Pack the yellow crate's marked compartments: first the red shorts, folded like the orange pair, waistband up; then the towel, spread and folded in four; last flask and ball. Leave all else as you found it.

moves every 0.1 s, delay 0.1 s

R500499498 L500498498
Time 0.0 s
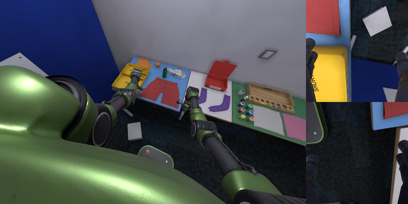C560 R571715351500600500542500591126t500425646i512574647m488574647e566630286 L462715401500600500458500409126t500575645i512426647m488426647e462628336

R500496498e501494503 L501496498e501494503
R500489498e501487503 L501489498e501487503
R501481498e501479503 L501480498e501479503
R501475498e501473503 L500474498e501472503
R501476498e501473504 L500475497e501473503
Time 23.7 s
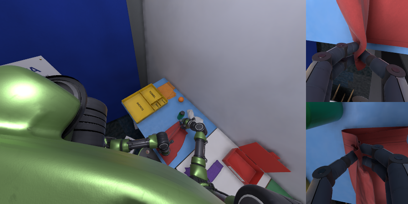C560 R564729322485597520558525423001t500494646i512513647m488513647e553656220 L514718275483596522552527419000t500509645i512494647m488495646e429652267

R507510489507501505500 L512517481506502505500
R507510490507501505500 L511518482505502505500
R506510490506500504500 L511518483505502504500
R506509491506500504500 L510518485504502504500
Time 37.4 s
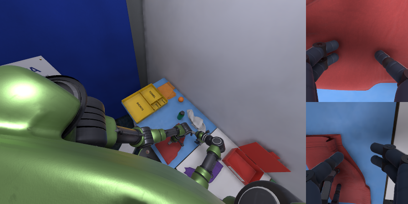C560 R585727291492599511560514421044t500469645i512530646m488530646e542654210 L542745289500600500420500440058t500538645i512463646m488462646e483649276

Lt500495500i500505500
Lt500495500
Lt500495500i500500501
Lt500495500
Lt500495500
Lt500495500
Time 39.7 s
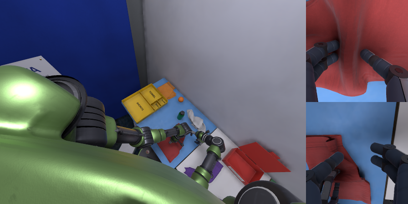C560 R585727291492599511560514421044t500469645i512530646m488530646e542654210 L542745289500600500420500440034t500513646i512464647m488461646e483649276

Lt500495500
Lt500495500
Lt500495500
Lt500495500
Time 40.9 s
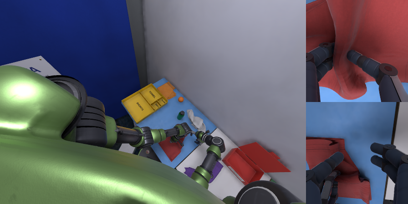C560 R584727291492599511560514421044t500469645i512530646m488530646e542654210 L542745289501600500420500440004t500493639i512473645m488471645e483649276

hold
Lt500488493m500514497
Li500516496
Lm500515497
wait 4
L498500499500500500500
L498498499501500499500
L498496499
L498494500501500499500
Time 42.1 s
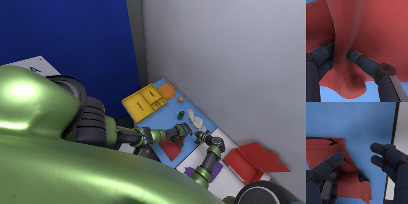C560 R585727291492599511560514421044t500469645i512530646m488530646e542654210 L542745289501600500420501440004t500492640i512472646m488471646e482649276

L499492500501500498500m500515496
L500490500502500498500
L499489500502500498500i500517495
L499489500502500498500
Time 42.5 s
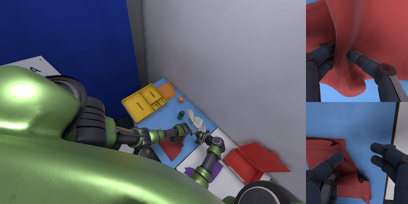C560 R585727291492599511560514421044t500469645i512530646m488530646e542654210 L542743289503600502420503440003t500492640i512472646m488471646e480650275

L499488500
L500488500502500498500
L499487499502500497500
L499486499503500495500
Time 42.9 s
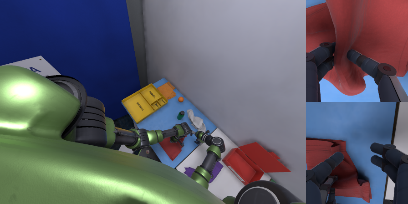C560 R585727291492599511560514421044t500469645i512530646m488530646e542654210 L542739289505600504420506440003t500492640i512473646m488471646e477651274

L499485499504500494500
L499484499505500494500
L499483500505500494500
L499482500505500494500
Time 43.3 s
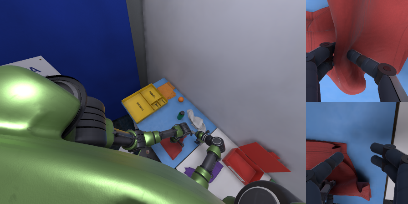C560 R585727291492599511560514421044t500469645i512530646m488530646e542654210 L542735289510599507421512440003t500492640i512473646m488471646e471653272

L499481500505500493500
L499481500505500493500
L499480500505500493500
L499480500505500494500
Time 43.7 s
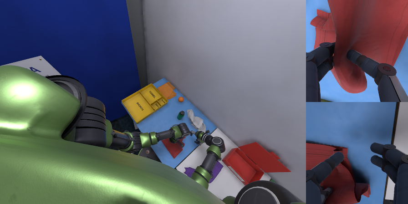C560 R585727291492599511560514421044t500469645i512530646m488530646e542654210 L543729289517598513422521441003t500492640i512473646m488471646e465654270

L498481500505500494500
L498481500505500493500
L498481500505500493500
L498480500505500493500
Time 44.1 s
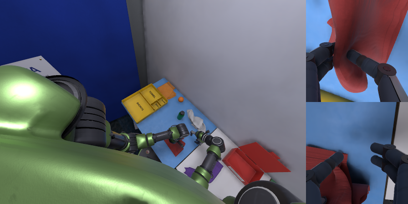C560 R585727291492599511560514421044t500469645i512530646m488530646e542654210 L543723290523596518424529443003t500492640i512473646m488471646e460655268

L498480500505500493500
L498480500505500493500
L499479500505500493500
L498480501505500493500
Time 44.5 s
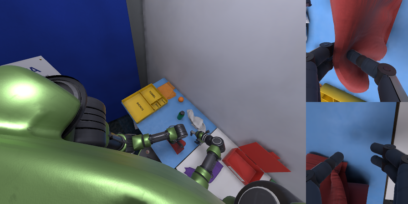C560 R585727291492599511560514421044t500469645i512530646m488530646e542654210 L542717290530593523426538444003t500492640i512473646m488471646e455655267

L499485501504500495500
hold
hold
L499498499501500499500
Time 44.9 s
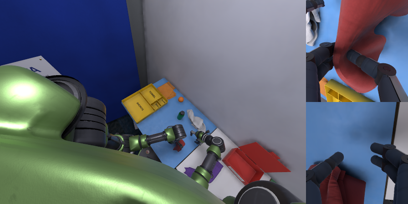C560 R585727291492599511560514421044t500469645i512530646m488530646e542654210 L542712291536590527428545446003t500492640i512473646m488471646e451655266

hold
L499499499
hold
hold
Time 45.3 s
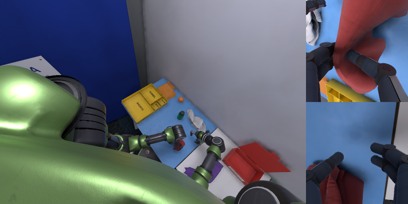C560 R585727291492599511560514421044t500469645i512530646m488530646e542654210 L542712291536589527429545446003t500492640i512472646m488471646e450655266

hold
hold
hold
hold
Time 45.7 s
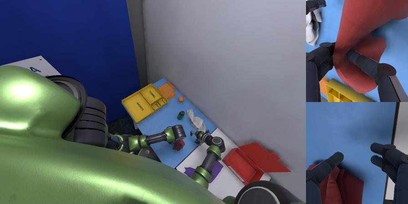C560 R585727291492599511560514421044t500469645i512530646m488530646e542654210 L542712291536589527429545446003t500492640i512472646m488471646e451655266

hold
hold
hold
hold
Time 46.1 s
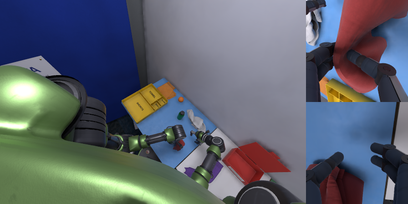C560 R585727291492599511560514421044t500469645i512530646m488530646e542654210 L542712291536589527429545446003t500492640i512472646m488471646e451655266

hold
hold
hold
hold
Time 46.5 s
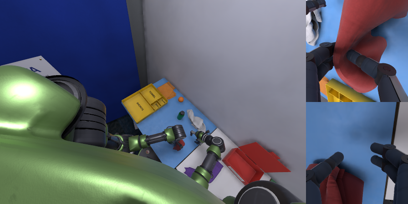C560 R585727291492599511560514421044t500469645i512530646m488530646e542654210 L542712291536589527429545446003t500492640i512472646m488471646e451655266

hold
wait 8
L497496503501500499500
L494493507501500498500
L492490511502500497500
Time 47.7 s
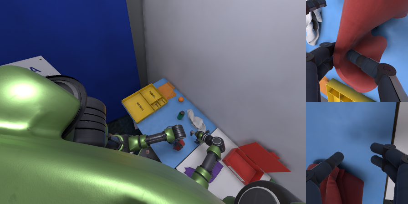C560 R585727291492599511560514421044t500469645i512530646m488530646e542654210 L542711291537589528429546447003t500492640i512472646m488471646e450655266

L490488513503500496500
L489487515504500495500
L488486516504500495500
L487486518504500495500
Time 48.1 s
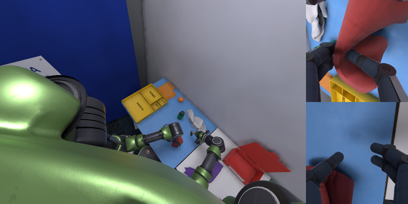C560 R585727291492599511560514421044t500469645i512530646m488530646e542654210 L540708296540586530431550448003t500492640i512472646m488471646e447655265

L486486519504500495500
L485487521505500495500
L483488523505500495500
L483489524504500495500
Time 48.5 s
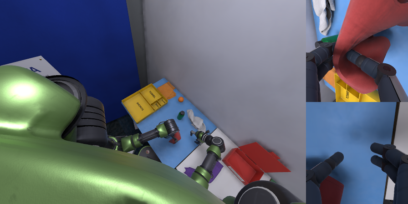C560 R585727291492599511560514421044t500469645i512530646m488530646e542654210 L536704302545583534434556450003t500492640i512472646m488471646e442655263

L482490526503500496500
L482490527503500497500
L481490529502500497500
L480491530502500497500
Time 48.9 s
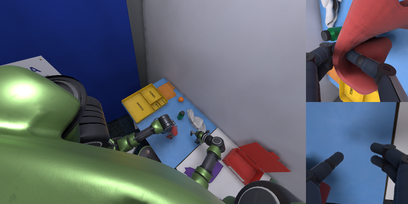C560 R585727291492599511560514421044t500469645i512530646m488530646e542654210 L530701310548580536436560452003t500492640i512472646m488471646e439654260

L479491531502499497500
L478492532503499497500
L478493533503500497500
L477494533503500497500
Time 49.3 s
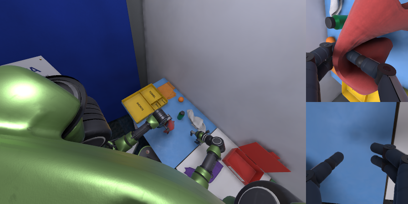C560 R585727291492599511560514421044t500469645i512530646m488530646e542654210 L524698321551577538438563453003t500492640i512472646m488471646e438654256

L477494534503500497500
L476495534
L476496535
L476497535500499501500
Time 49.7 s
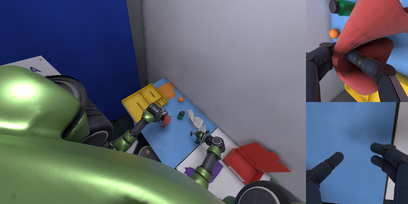C560 R585727291492599511560514421044t500469645i512530646m488530646e542654210 L517697331553575539440566455003t500492640i512472646m488471646e440654254

L476498535
L477498535499500502500
L476499535499500503500
L476498535499500503500
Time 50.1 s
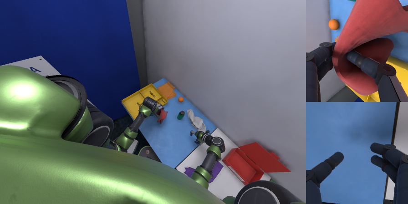C560 R585727291492599511560514421044t500469645i512530646m488530646e542654210 L510696343552576539439565454003t500492640i512472646m488471646e445654256

L476498535499499503500
L476498535498499502500
L477498535498500502500
L477498534498500503500
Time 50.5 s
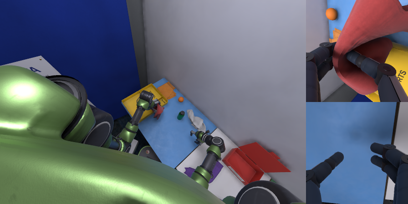C560 R585727291492599511560514421044t500469645i512530646m488530646e542654210 L502696354550578537438563453003t500492640i512472646m488471646e450655263

L477498533
L477498533499500503500
L478498533499500503500
L479499532498500503500
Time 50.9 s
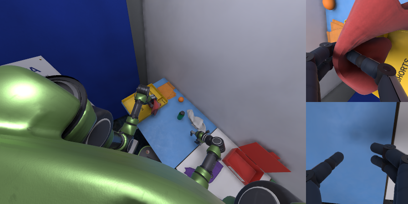C560 R587727294492599511559514421044t500469645i512530646m488530646e544654213 L498696368548580535436560452003t500492640i512472646m488471646e456655275

L479499531498499503500
L479499530498499504500
L480499529498500504500
L481500528498500504500
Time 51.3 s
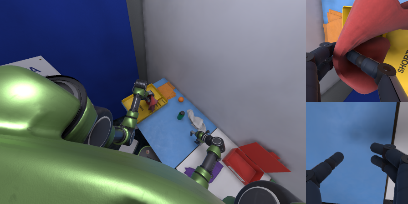C560 R587727294492599511559514421044t500469645i512530646m488530646e544654213 L491696378545583534434556451003t500492640i512472646m488471646e457654284

L482500526498500503500
L482501525498500503500
L483500524498500503500
L484500523498500503500
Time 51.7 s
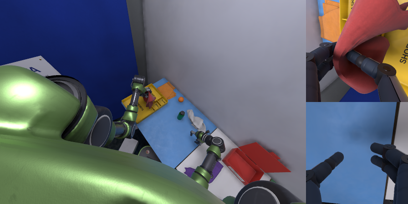C560 R587727294492599511559514421044t500469645i512530646m488530646e544654213 L486697387543585531432553449003t500492640i512472646m488471646e458653293

L485500521498500503500
L486501519498500503500
L487501518498500503500
L488500517
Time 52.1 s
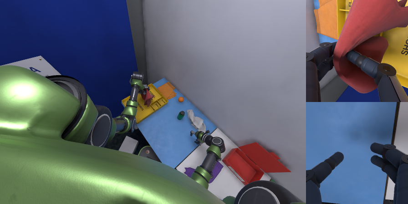C560 R587727294492599511559514421044t500469645i512530646m488530646e544654213 L481698393540587529430549448003t500492640i512472646m488471646e459650300

L489500514499499502500
L492499510
hold
L498499501500500501500
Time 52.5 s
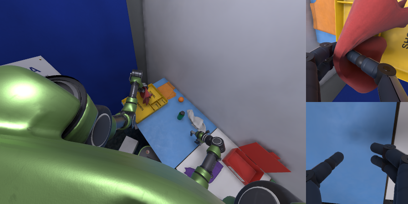C560 R587727293492599511559514421044t500469645i512530646m488530646e544654213 L478698398538588528430547447003t500492640i512472646m488471646e458648306

hold
hold
hold
hold
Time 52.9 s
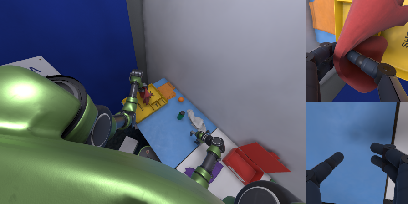C560 R587727294492599511559514421044t500469645i512530646m488530646e544654213 L478698398537588528429547447003t500492640i512472646m488471646e458648306

hold
L501498499
hold
hold
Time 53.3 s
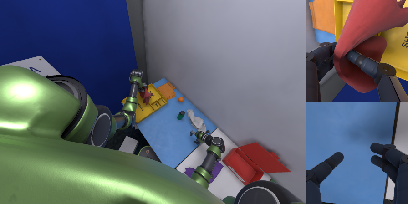C560 R587727294492599511559514421044t500469645i512530646m488530646e544654213 L478698398537588528429547447003t500492640i512472646m488471646e459648306

hold
hold
hold
hold
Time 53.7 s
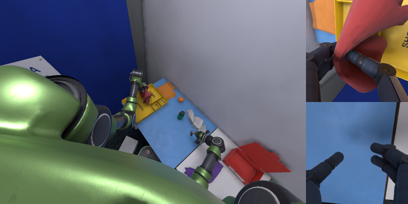C560 R587727294492599511559514421044t500469645i512530646m488530646e544654213 L478698398537588528429547447003t500492640i512472646m488471646e459648306

hold
hold
hold
hold
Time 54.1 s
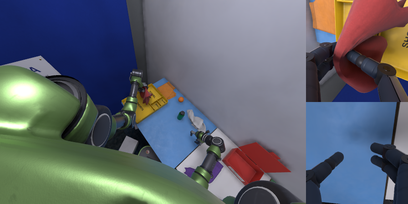C560 R587727294492599511559514421044t500469645i512530646m488530646e544654213 L478698398537588528429547447003t500492640i512472646m488471646e459648306

hold
hold
hold
hold
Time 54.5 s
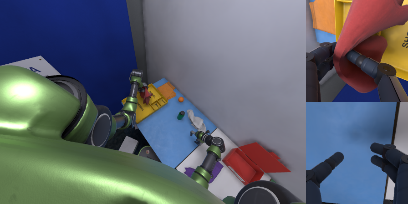C560 R587727294492599511559514421044t500469645i512530646m488530646e544654213 L478698398537588528429547447003t500492640i512472646m488471646e459648306

hold
hold
hold
hold
hold
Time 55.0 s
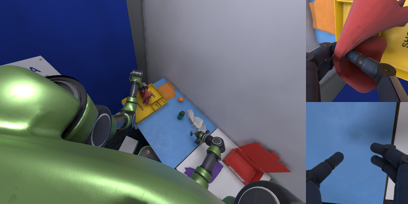C560 R587727294492599511559514421044t500469645i512530646m488530646e544654213 L478698398537588528429547447003t500492640i512472646m488471646e459648306

hold
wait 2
L502499502500500499500
L504499505501500499500
L506499509
